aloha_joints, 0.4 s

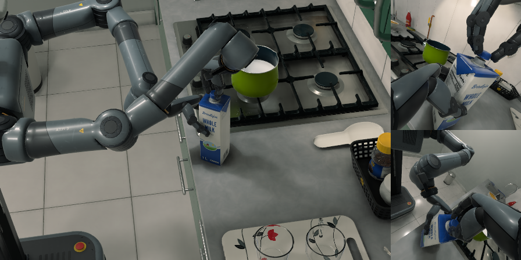R joints 89 34 -38 50 107 -109 -65, 638 -97 250, 0 -1 -100, -35 94 -1, 19, tips 17 28 123, 25 62 124, 6 64 124, -13 57 121. L joints 91 34 -81 97 -153 80 -15, 636 -91 127, 66 -56 -50, -64 -77 0, 62, tips 16 -7 124, 27 -85 125, 6 -85 125, -16 -84 121. Torso joints 623. Camera 426 -1386 1379, 9 71 -70, 99 -15 -3
[1.586, 0.594, -1.408, 1.700, -2.665, 1.388, -0.268, 0.64, 0.016, -0.007, 0.124, 0.027, -0.085, 0.125, 0.006, -0.085, 0.125, -0.016, -0.084, 0.121, 1.555, 0.597, -0.655, 0.872, 1.859, -1.897, -1.135, 0.19, 0.017, 0.028, 0.123, 0.025, 0.062, 0.124, 0.006, 0.064, 0.124, -0.013, 0.057, 0.121, 0.623]

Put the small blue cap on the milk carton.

[1.584, 0.592, -1.411, 1.698, -2.664, 1.387, -0.270, 0.49, 0.017, -0.037, 0.120, 0.026, -0.067, 0.123, 0.006, -0.075, 0.123, -0.016, -0.080, 0.121, 1.541, 0.606, -0.652, 0.897, 1.864, -1.893, -1.125, 0.04, 0.018, 0.045, 0.118, 0.024, 0.052, 0.121, 0.006, 0.056, 0.121, -0.014, 0.057, 0.121, 0.623]
